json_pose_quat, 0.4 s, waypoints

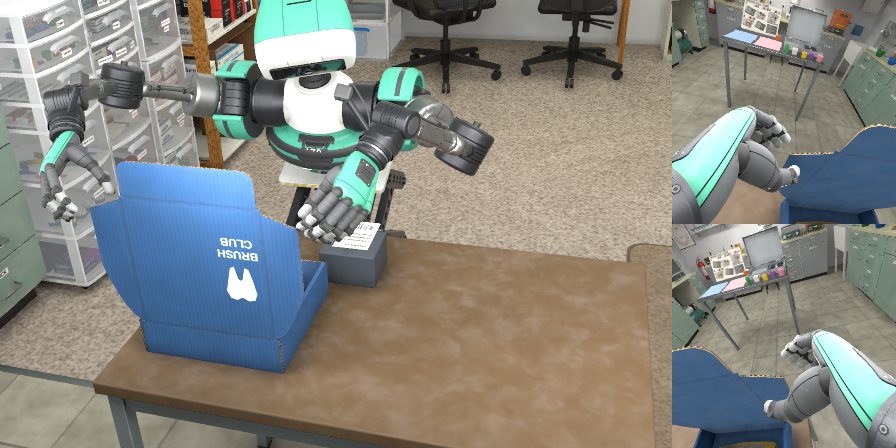R 785 -198 319, 24 73 -63, 95 -33 -1, 67, tips 15 8 125, 21 89 126, 4 90 126, -13 89 121, -27 95 107. L 787 197 321, 26 -72 -65, -94 -34 0, 35, tips 15 -22 125, 21 -72 126, 4 -73 125, -12 -73 121, -27 -73 110. Base. Camera 1814 587 926, -83 -27 -49, -29 96 -5
{"right": {"position": [0.785, -0.198, 0.319], "rotation": [0.253, -0.738, -0.522, -0.344], "gripper": 0.067, "thumb": [0.015, 0.008, 0.125], "index": [0.021, 0.089, 0.126], "middle": [0.004, 0.090, 0.126], "ring": [-0.013, 0.089, 0.121], "little": [-0.027, 0.095, 0.107]}, "left": {"position": [0.787, 0.197, 0.321], "rotation": [0.241, 0.743, -0.521, 0.345], "gripper": 0.035, "thumb": [0.015, -0.022, 0.125], "index": [0.021, -0.072, 0.126], "middle": [0.004, -0.073, 0.125], "ring": [-0.012, -0.073, 0.121], "little": [-0.027, -0.073, 0.110]}, "base": [0.000, 0.000, 0.000]}

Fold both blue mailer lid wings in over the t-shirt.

{"right": {"position": [0.791, -0.184, 0.301], "rotation": [0.252, -0.738, -0.522, -0.345], "gripper": 0.034, "thumb": [0.015, 0.025, 0.125], "index": [0.021, 0.072, 0.126], "middle": [0.004, 0.070, 0.126], "ring": [-0.013, 0.070, 0.121], "little": [-0.027, 0.076, 0.109]}, "left": {"position": [0.793, 0.181, 0.305], "gripper": 0.025, "thumb": [0.015, -0.024, 0.125], "index": [0.021, -0.069, 0.126], "middle": [0.004, -0.069, 0.125], "ring": [-0.012, -0.070, 0.121], "little": [-0.027, -0.072, 0.110]}}
